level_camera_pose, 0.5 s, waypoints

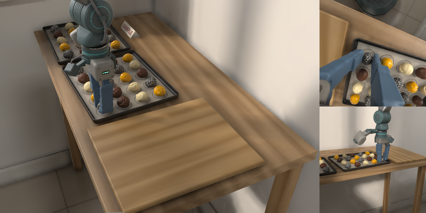R -156 533 739, -1 100 0, -48 0 88, 26. Camera 555, 0 59 80, 100 0 0
R461633435499600500452500588026

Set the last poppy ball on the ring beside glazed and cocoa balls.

R461634435499600500452500588038
